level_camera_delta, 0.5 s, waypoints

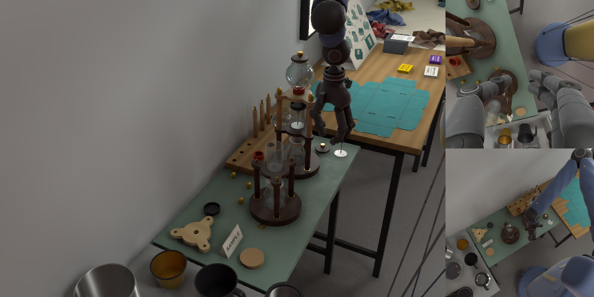R 279 716 1101, 0 100 -2, 62 -2 -78, 32, tips 0 -27 176, 15 27 178, -15 27 178. Base. Camera 946, -4 56 83, 100 7 0

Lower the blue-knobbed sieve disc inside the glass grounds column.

R584543580497538499501t500499500i500500500m500499500 B500500500
